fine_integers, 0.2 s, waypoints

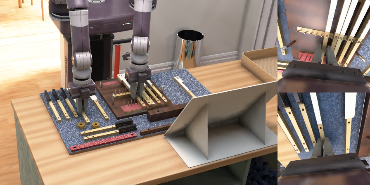R 461 -245 888, -1 0 -100, 1 100 0, 11. L 466 -13 916, 0 0 -100, 1 100 0, 18. Base. Camera 1899 -732 1919, -76 39 -53, 42 91 6
46056,-24492,88783,-166,-31350,17,1115,46613,-1313,91576,-93,-31374,77,1814,0,0,0

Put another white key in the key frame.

46074,-24484,90257,-166,-31349,14,14,46634,-1309,92871,-93,-31372,76,1814,-11,-5,-1
